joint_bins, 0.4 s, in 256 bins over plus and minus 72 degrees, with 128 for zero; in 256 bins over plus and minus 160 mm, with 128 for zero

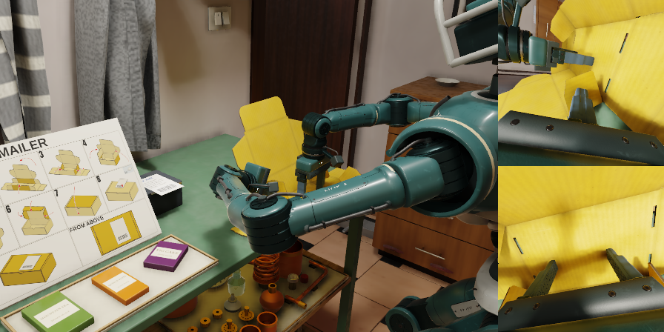R joints 79 13 -87 88 80 -90 71, 449 5 775, 0 0 -100, -6 100 0, 88. L joints 64 54 -77 90 139 -53 9, 491 131 820, 4 -90 -44, -1 43 -90, 0. Torso joints 266. Base. Camera -206 1023 1359, 61 -70 -38, -75 -66 2

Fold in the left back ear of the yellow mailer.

128 128 128 128 128 128 128 205 126 120 127 125 124 134 129 0 128 128 128 128
